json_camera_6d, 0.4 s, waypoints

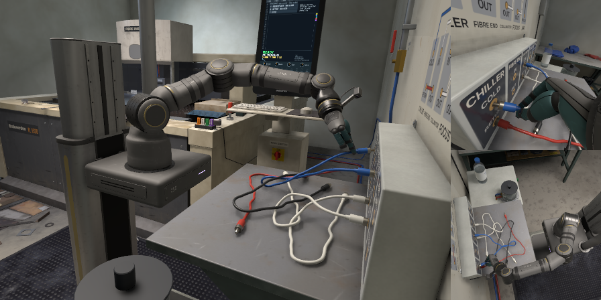R 326 1 756, 48 88 -4, -51 24 -82, 0, tips 10 29 105, 14 43 105, 6 38 54. Base. Camera 318, 3 -96 -28
{"arm": {"position": [0.326, 0.001, 0.756], "rotation": [0.713, -0.415, -0.564, -0.514, 0.237, -0.824], "gripper": 0.000, "thumb": [0.010, 0.029, 0.105], "index": [0.014, 0.043, 0.105], "middle": [0.006, 0.038, 0.054]}, "base": [0.000, 0.000, 0.000]}

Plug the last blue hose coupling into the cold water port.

{"arm": {"position": [0.331, -0.008, 0.764], "rotation": [0.713, -0.417, -0.564, -0.513, 0.238, -0.825], "gripper": 0.000, "thumb": [0.014, 0.047, 0.099], "index": [0.017, 0.027, 0.099], "middle": [0.006, 0.038, 0.053]}, "base": [0.000, 0.000, 0.000]}
